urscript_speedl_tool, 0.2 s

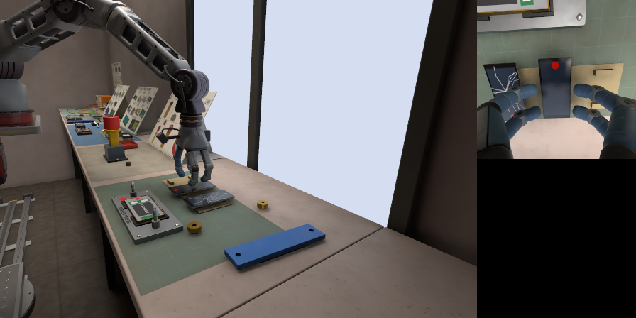R -120 253 682, 0 100 -1, -55 1 83, 51, tips 18 -35 136, 18 32 132, -18 32 132, -18 -32 133. Base. Camera 290, 1 27 96, 100 -3 0

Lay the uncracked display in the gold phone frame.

speedl(in_tool([0.000, 0.000, 0.000, 0.00, 0.00, 0.00]), a=5)
rq_move(152)
set_thumb([0.000, 0.006, -0.012])
set_index([0.000, 0.000, 0.000])
set_middle([0.000, 0.000, 0.000])
set_ring([0.000, 0.000, 0.000])
set_base([0.000, 0.000, 0.00])
